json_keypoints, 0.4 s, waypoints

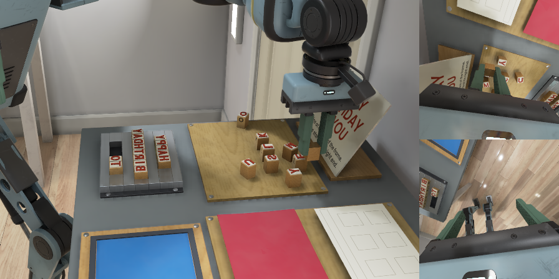R 387 -193 194, 0 0 -100, 0 -100 0, 110. L 685 218 67, 0 0 -100, -66 -75 0, 20. Base. Camera 963 -469 493, -50 71 -51, 81 59 4
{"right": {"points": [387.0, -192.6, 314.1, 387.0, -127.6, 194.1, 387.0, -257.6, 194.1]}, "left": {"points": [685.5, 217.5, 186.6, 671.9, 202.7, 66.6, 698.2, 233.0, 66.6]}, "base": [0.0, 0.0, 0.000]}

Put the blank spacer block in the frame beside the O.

{"right": {"points": [387.0, -192.5, 314.2, 387.0, -127.5, 194.2, 387.0, -257.5, 194.2]}, "left": {"points": [562.5, 146.1, 194.9, 555.2, 138.7, 75.0, 568.7, 153.6, 74.9]}, "base": [-0.1, -0.1, 0.000]}
